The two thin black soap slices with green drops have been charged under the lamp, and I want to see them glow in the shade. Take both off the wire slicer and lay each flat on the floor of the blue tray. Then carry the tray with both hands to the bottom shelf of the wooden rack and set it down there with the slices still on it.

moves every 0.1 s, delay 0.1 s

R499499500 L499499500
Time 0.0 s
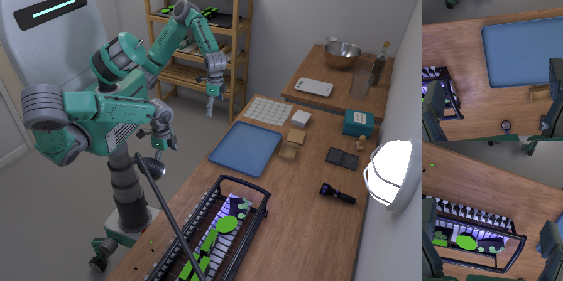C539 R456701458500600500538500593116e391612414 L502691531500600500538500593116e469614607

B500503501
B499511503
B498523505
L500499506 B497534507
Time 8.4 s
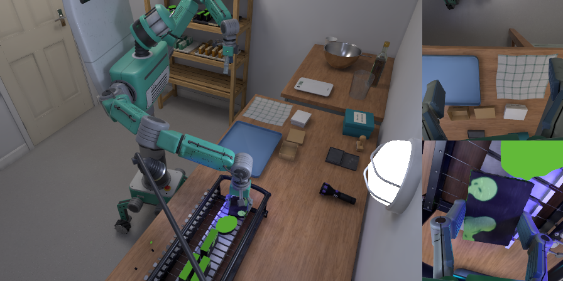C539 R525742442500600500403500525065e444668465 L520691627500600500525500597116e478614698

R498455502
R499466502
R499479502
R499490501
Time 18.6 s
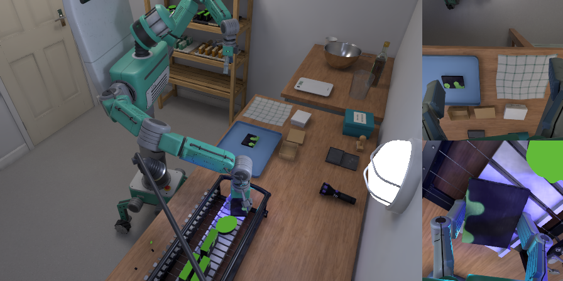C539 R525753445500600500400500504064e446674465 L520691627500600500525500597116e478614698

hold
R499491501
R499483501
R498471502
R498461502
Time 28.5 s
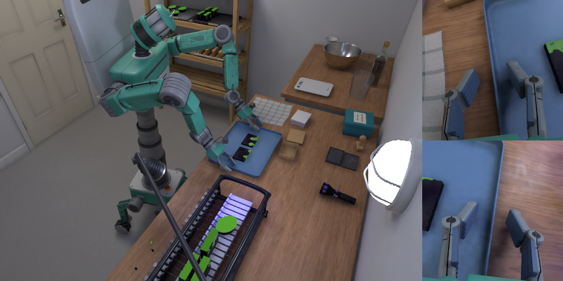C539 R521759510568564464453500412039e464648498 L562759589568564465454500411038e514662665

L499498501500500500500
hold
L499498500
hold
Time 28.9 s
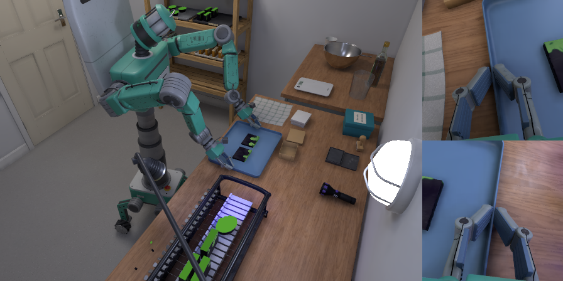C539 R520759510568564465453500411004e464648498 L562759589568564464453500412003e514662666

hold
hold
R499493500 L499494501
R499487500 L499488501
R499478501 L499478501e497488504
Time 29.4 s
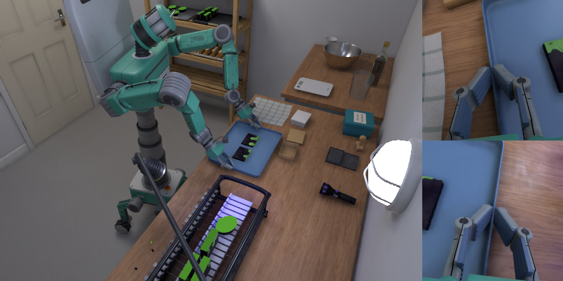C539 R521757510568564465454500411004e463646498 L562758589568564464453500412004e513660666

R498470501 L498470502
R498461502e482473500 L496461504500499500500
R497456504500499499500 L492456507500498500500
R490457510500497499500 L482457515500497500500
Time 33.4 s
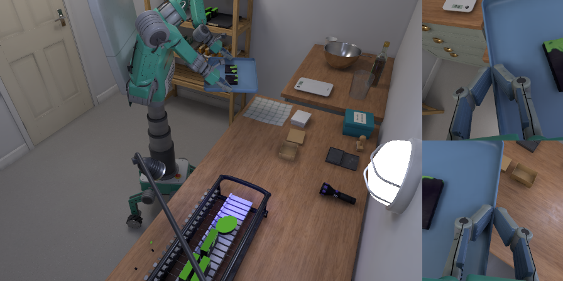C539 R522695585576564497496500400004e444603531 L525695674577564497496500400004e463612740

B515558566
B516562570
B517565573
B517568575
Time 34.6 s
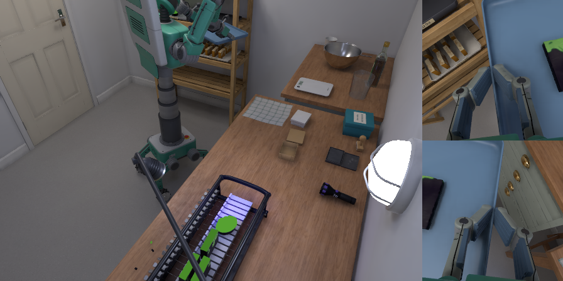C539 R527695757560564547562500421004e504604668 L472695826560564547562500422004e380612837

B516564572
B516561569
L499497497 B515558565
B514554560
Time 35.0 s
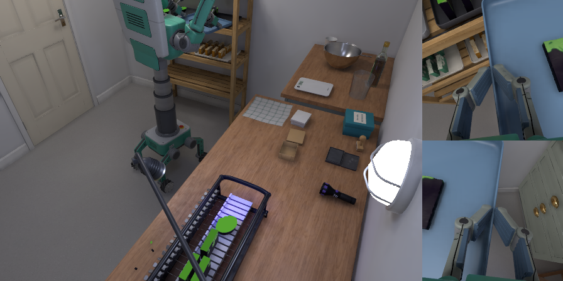C539 R509695799550564558575500434004e503604702 L441695858550564558575500434004e353612849

B513549555
B512544550
B511539544
B510534538
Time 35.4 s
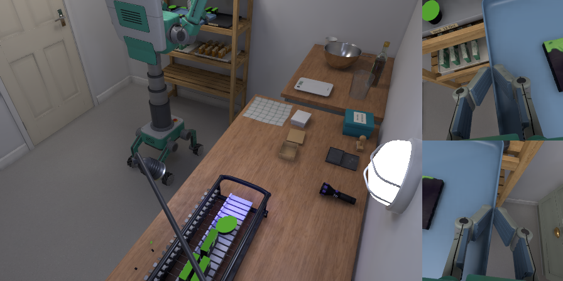C539 R486695833540564565585500447004e496604737 L410695880540564565585500447004e324612857

B508528532
B506522526
B505516519
B503510511
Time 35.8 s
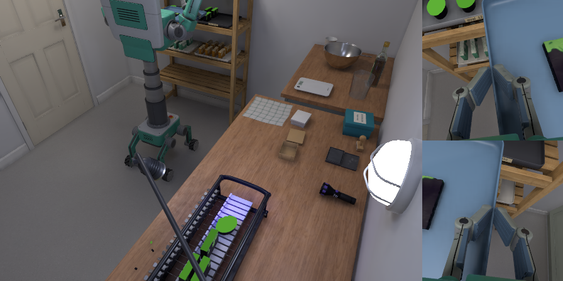C539 R470695850534564569590500456004e488604760 L390695890534564569590500456004e304611859

hold
hold
hold
hold
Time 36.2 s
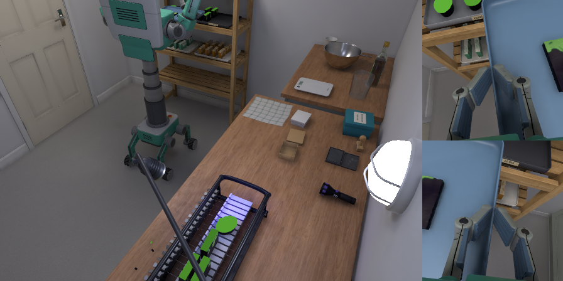C539 R470695851533564569590500456004e488604761 L390695890533564569590500456004e303611859

hold
hold
hold
hold
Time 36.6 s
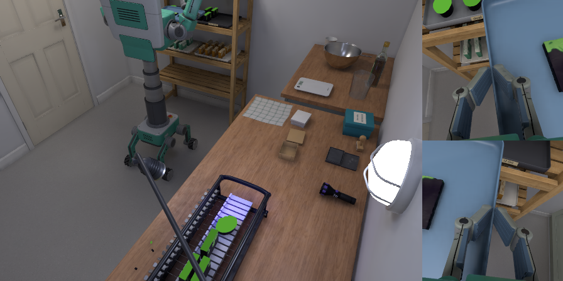C539 R470695851533564569590500456004e487604761 L389695890533564569590500456004e302612860

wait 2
L500498498
R500500498 L500500498
R500504498e500506501 L500504498e500506501
R500508499e500511500 L500508499e500511500
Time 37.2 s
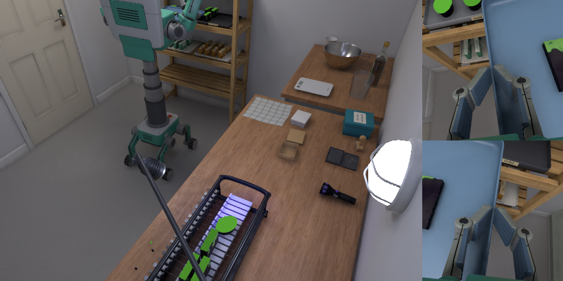C539 R470695851533564569590500456004e487604762 L389695890534564569590500456004e302612860

R499511499e500515500 L499512499e499515500
R499514498e500518500 L499514499e500518501
R500519498e501520502 L500518498e501521502
R500522499e501522505 L500522498e503522503
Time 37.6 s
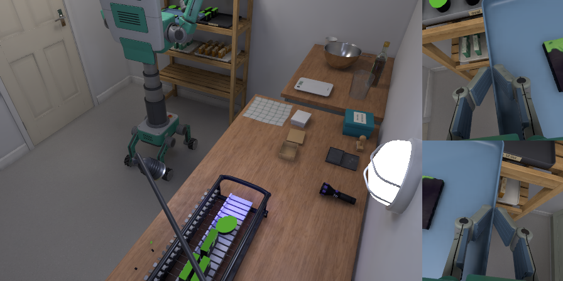C539 R470701851533564569590500456004e487609761 L389701890533564569590500456004e302618860

R500524499e501522506 L500524499e504522503
R500522499e501522504 L500523499e503522502
R500519498e501522501 L500519498e501521501
R499517498e501521500 L499517498e500521500
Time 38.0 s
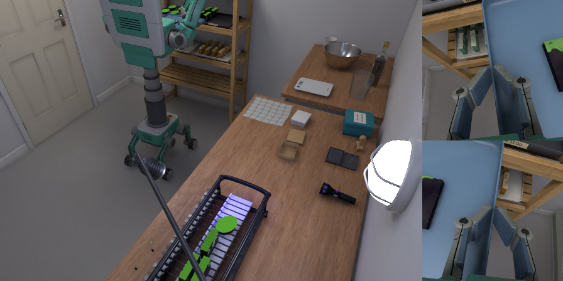C539 R470713851533564569590500456004e487621763 L389713890533564569590500456004e303629861

R499518498e500521501 L499518498e500521501
R500519499e500521502 L500519499e501521501
R500518499e501521501 L500518499e500521501
R500517499e501521500 L500517499e499520500
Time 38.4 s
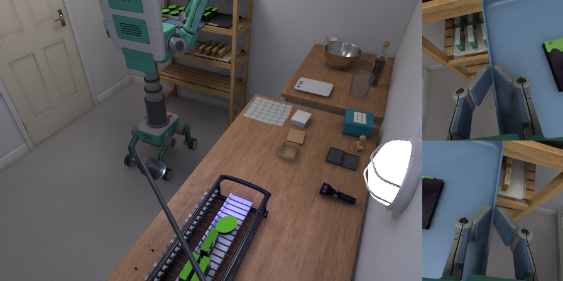C539 R470722851533564569590500456004e487630763 L389722890533564569590500456004e303638861

R499518498e500521501 L499518498e500521500
R499518498e500521501 L499518498e500521501
R500518499e500521501 L500518499e500521501
R500519499e501521501 L500519499e501521501
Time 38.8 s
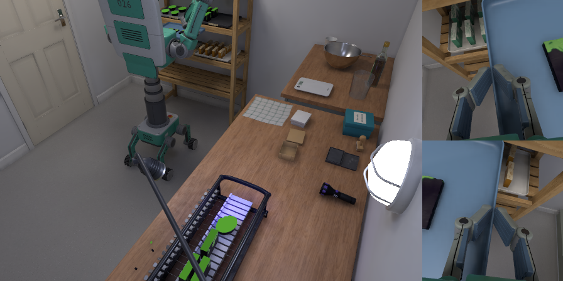C539 R470731851533564569590500456004e487639763 L389731890533564569590500456004e303647861

R500519499e500521501 L500519498e501521501
R499518498e500521500 L499518498e500521500
R499518499e501521501 L499519499e500521501
R499518499e501521501 L500519499e500521501
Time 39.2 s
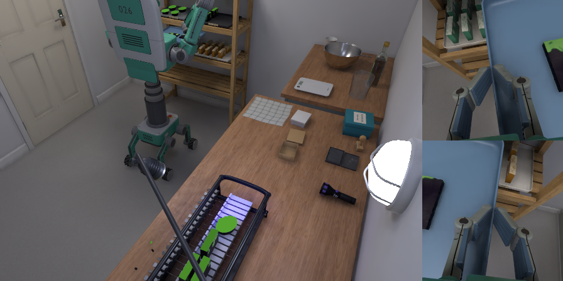C539 R470739851533564569590500456004e487646763 L389739890533564569590500456004e303654860

R500519499e500521501 L500519499e501521501
R500518499e500521500 L500518498e500521500
R500518498e501521501 L499518498e500521500
R499519498e501521502 L500519499e501521501
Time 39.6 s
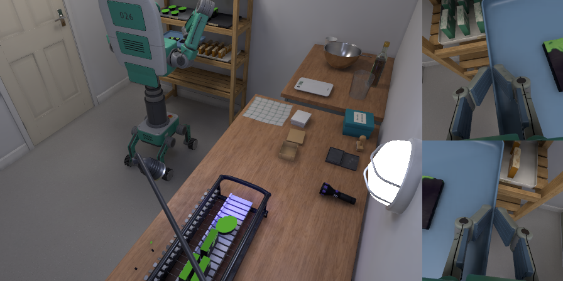C539 R470749851533564569590500456004e487657763 L389749890533564569590500456004e303665861

R499519499e501521502 L500519499e501521501
R500518499e500521501 L500518499e500521500
R500518499e500521500 L499518498e500521500
R500518498e500521501 L499518498e500521501
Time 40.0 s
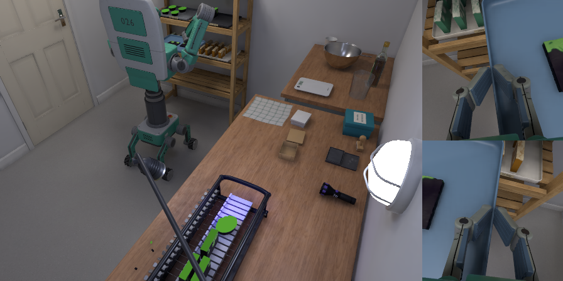C539 R470757851533564569590500456004e487666763 L389758890533564569590500456004e303674860

R500518499e501521501 L500518499e500521501
R500518499e501521500 L500518499e500521500
R499519499e500521501 L500519499e500521500
R499517499e500521500 L499517499e499521500
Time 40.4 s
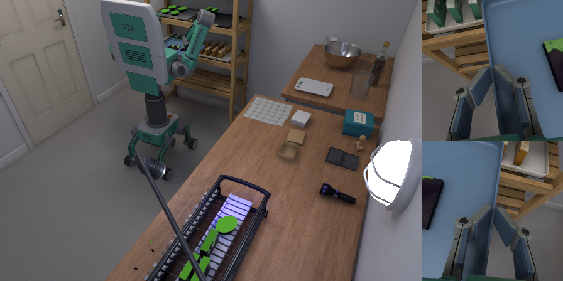C539 R470765851533564569590500456004e487672763 L389765890533564569590500456004e303681861

R500514499e500520497 L500514499e498520499
R500511499e499517495 L500511499e497518498
R500507498e500512498 L500507498e499512499
R499503499e501506501 L499503498e500506500
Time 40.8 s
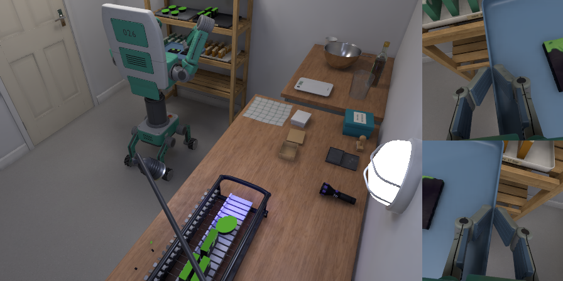C539 R470772851533564569590500456004e487681762 L389773890533564569590500456004e302689860

hold
R500499499 L500499499
hold
hold
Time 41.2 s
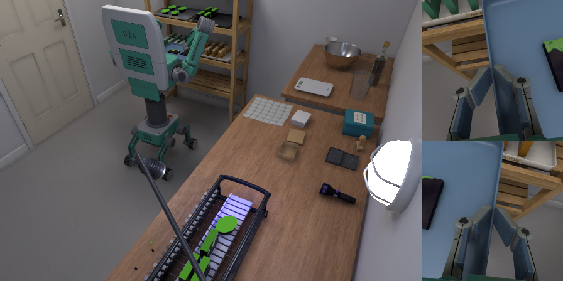C539 R470774851533564569590500456004e487682761 L389774890533564569590500456004e302690859

hold
R501503501e507504508 L502503501
R504509503e515510515 L505509504
R509519508e523518525 L510520509
R513529512e524523533 L513529513
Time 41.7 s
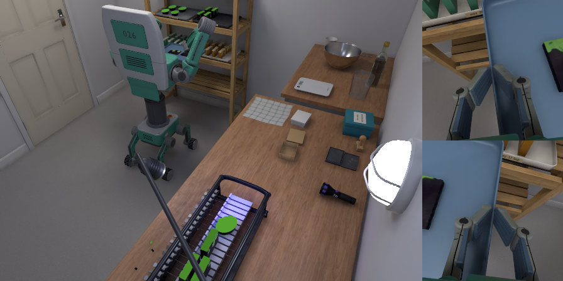C539 R471776852533564569590500456004e490684764 L390776891533564569590500456004e304691861

R516540515500501500500e521528542 L516540516500501500500
R516548514e520533547 L516548516
R510554508500501500500e517538550 L511554511
R504558502e513543551 L505557505501501500500
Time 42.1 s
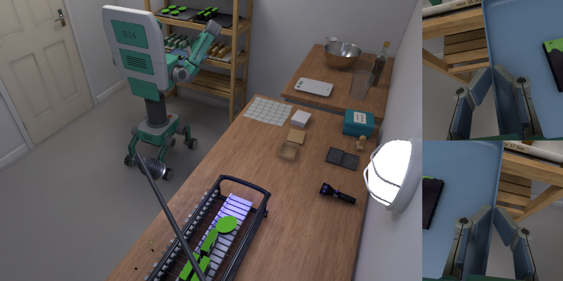C539 R477796859534564569590500456004e502700786 L398796899534565568590500456004e322704878

R500559498500501500500e509548549 L501559501
R499559498500501500500e507551546 L500559501500501500500
R501558502500501500500e504552541 L502558505
R504557508e497549538 L504557509
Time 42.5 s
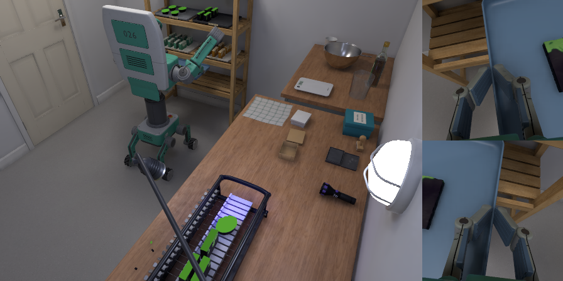C539 R478822859535564569589501454004e505721806 L399822900535564568589500454004e334725891

R508556514e495547532 L507556514
R510553518e498548525 L509554518
R511552521e500549519 L511552522
R513549524e499546515 L513549525
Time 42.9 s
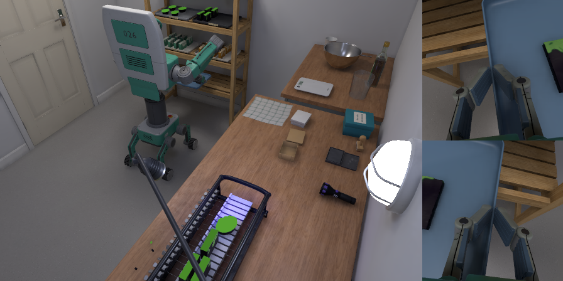C539 R482847866535564568589501454004e504742817 L402847907535564568589500454004e342746897

R516542530e497539512 L516542531
R520532537e496532509 L519532537
R522520542e495523507 L521520542
R524511545e494516506 L523511545
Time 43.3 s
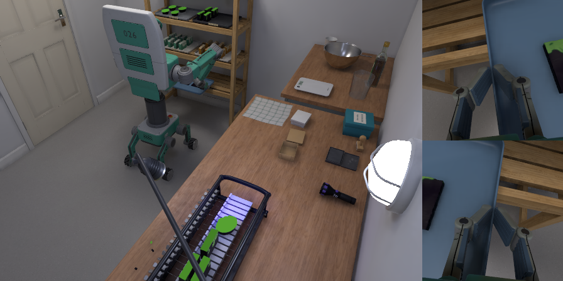C539 R488864878535564568589501454004e503754821 L409864919535564568589500454004e346757897

R525504547e491511507 L524504548
R526501548e489512508 L525501548
R526499548e488516508 L525499548e510508498
R526499548e486519510 L524499549e521519491
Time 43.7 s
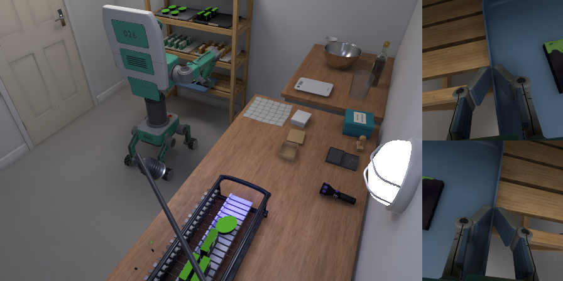C539 R500869901535564568589500454004e498762825 L420869942535565568589500454004e353766895

R526499547e482524510 L524499549e527523488
R526498544501501499500e479527511 L523498546e527527485
R521499537e478528509 L518499538
R516498529e480527507 L513498530
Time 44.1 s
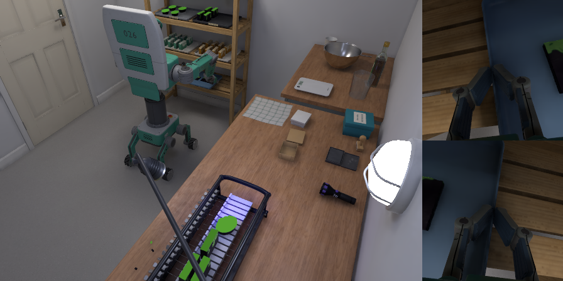C539 R509871918535565568589501454004e492769828 L430871959535565567589500454004e361773891

R510500517e484524505 L508500519
R506502509e488520502 L505501510
R503502504e494517500 L501502504501500499500
R501503500 L499502500
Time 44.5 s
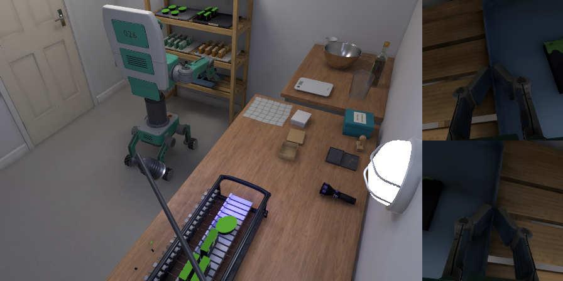C539 R513874927535564568589500454004e485780830 L434874969535565568589500454004e368785885

L499501499
L498501498
hold
hold
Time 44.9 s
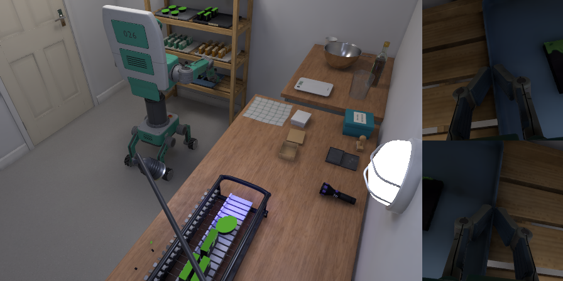C539 R513874928536564568589500454004e485781830 L435874969535564568589500454004e368786885

L498500498
R500500498499500500525 L498500498500500500525
hold
hold
hold
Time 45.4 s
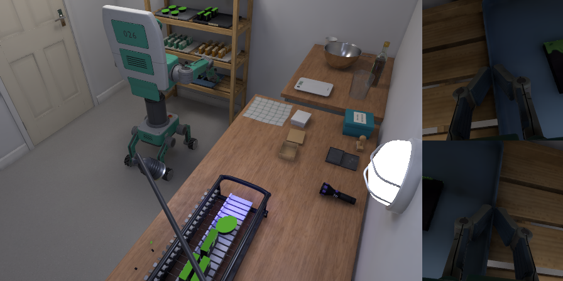C539 R513874928536564568589500454004e485781830 L434874969535564568589500454004e368787885

hold
hold
R498498498 L498497497
R497496494 L496495494
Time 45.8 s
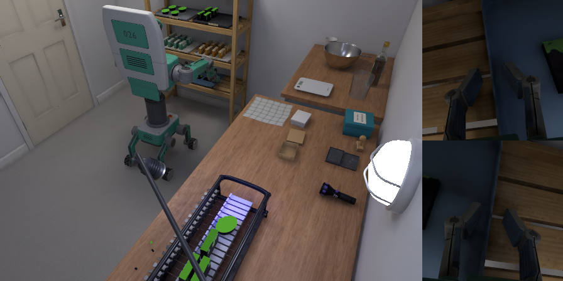C539 R514875928536564568589500454031e485781830 L434875969535564568589500454031e368787884

R495492489 L493491489
R492485482 L489485482
R488481476 L487482476
R484481470 L484482470
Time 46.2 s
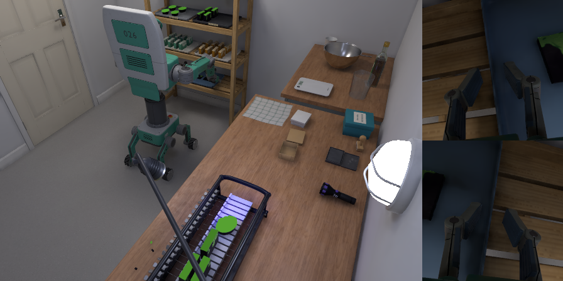C539 R511871922536564568589500454031e491770828 L431871964536564568589500454031e363774890

R482484465 L481485465
R479486459 L477486459
R477487454e516476489 L475488454
R475487452e515480489 L474489451
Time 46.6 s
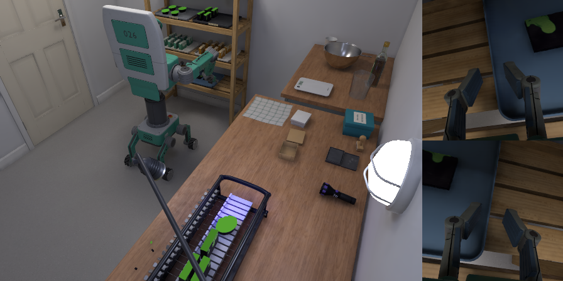C539 R503865906535564568589500454031e498757824 L423865947536564568589500454031e354761895

R475488452 L475489452
R477490456 L477490457
R481492462 L479492463
R487494473 L484495474
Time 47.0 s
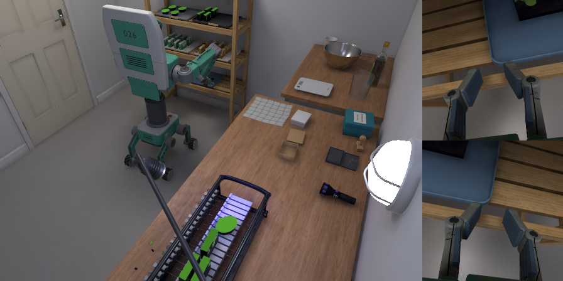C539 R492860887535564568589500454031e502750821 L413860928536564568588500453031e349753896

R492495484 L490497484
R497497493500500500500
L498499498
R500499499
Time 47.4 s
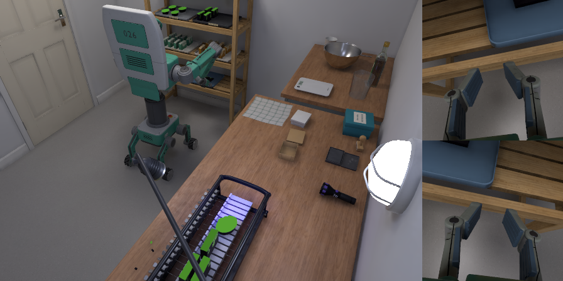C539 R490859881535564568589500454031e502749821 L410859922536564568589500454031e348752896

hold
hold
hold
L500499500
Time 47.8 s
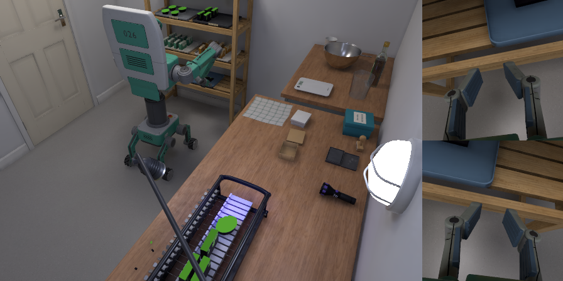C539 R490859881535564568589500454031e502749821 L410860922535564568589500454031e348752896

hold
L500499500
hold
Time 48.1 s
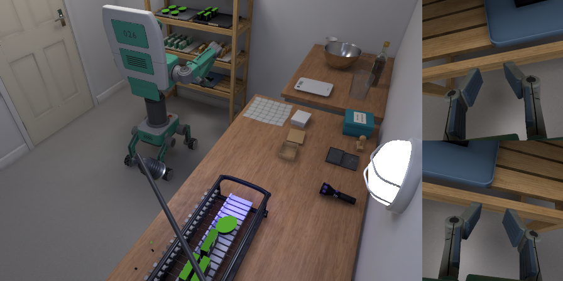C539 R490859881535564568589500454031e502749821 L410860922535564568589500454031e348752896

hold
hold
hold
hold
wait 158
done
